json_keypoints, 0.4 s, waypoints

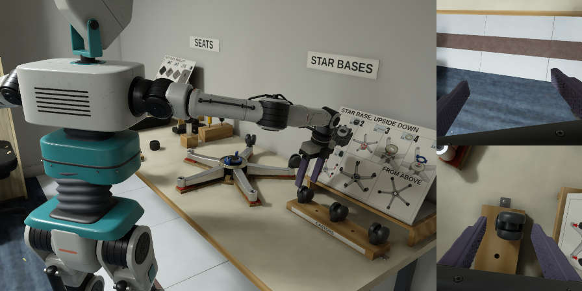R 359 -658 110, 11 18 -98, 76 -65 -3, 70. L 399 280 170, 40 4 -92, -41 -89 -22, 128. Base. Camera -875 -651 692, 90 24 -35, 26 -97 1
{"right": {"points": [345.3, -679.7, 227.8, 324.2, -629.0, 111.9, 393.0, -687.4, 109.0]}, "left": {"points": [351.0, 274.7, 280.3, 368.7, 213.9, 154.4, 428.8, 345.2, 186.3]}, "base": [0.0, 0.0, 0.000]}

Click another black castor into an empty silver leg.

{"right": {"points": [345.7, -680.0, 187.1, 324.7, -630.1, 70.9, 393.7, -688.3, 68.5]}, "left": {"points": [351.3, 274.3, 280.3, 368.9, 213.6, 154.3, 429.1, 345.0, 186.3]}, "base": [0.1, 0.1, 0.000]}
